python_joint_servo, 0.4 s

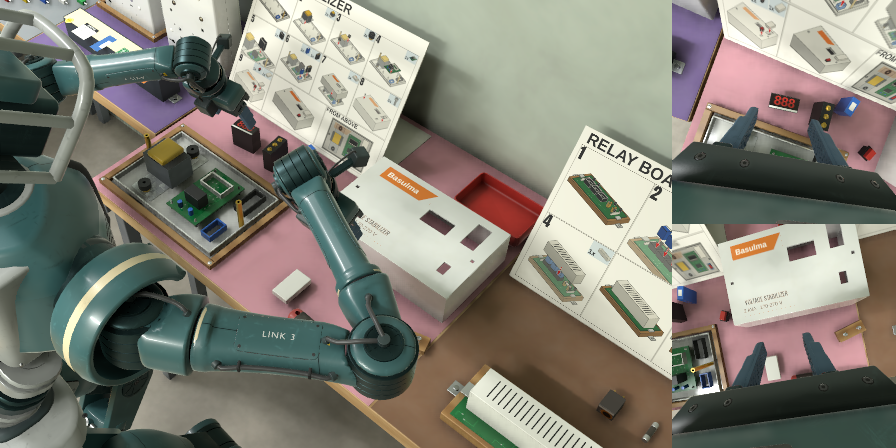R joints 86 60 -79 127 -110 87 66, 446 -221 172, 42 0 -91, 1 -100 0, 51. L joints 64 32 -61 97 -132 95 61, 557 159 107, 40 5 -92, 15 -99 1, 70. Torso joints 318. Base. Camera -221 -814 1214, 48 44 -76, 67 -74 0
right.servo_j([1.495, 1.040, -1.380, 2.208, -1.924, 1.521, 1.145])
right.gripper.move(0.051)
left.servo_j([1.117, 0.565, -1.067, 1.698, -2.298, 1.651, 1.067])
left.gripper.move(0.070)
torso.move(0.318)
base.move(0.000, 0.000, 0.000)

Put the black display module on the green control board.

right.servo_j([1.496, 1.039, -1.380, 2.209, -1.924, 1.521, 1.146])
left.servo_j([1.099, 0.556, -1.081, 1.654, -2.320, 1.607, 1.051])
